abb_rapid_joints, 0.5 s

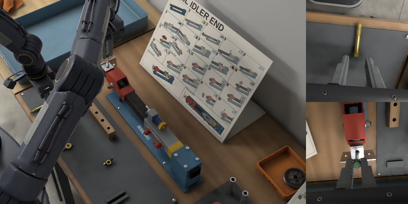R joints -30 65 25 45 -36 88 -40, 525 142 158, 0 2 -100, -100 0 0, 13. L joints -10 17 -3 135 -38 33 40, 319 190 32, 5 0 -100, -1 100 0, 28. Torso joints 506. Base. Camera 54 -800 1206, 36 52 -78, 82 -57 0
T_ROB_R: MoveAbsJ [-30.4,65.3,25.2,44.8,-36.4,88.0,-39.5], vmax, fine, tool0;
T_ROB_R: g_MoveTo 12.6;
T_ROB_L: MoveAbsJ [-9.8,17.4,-3.1,134.7,-37.7,32.9,39.9], vmax, fine, tool0;
T_ROB_L: g_MoveTo 27.9;
Set_torso [505.6];
Set_base [0.0,0.0,0.0];

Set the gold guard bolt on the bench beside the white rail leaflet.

T_ROB_R: MoveAbsJ [-30.2,65.3,25.1,45.5,-36.4,87.4,-39.4], vmax, fine, tool0;
T_ROB_R: g_MoveTo 0.0;
T_ROB_L: MoveAbsJ [-10.3,21.4,-5.4,135.4,-41.6,28.2,43.4], vmax, fine, tool0;
Set_base [0.0,0.1,0.0];
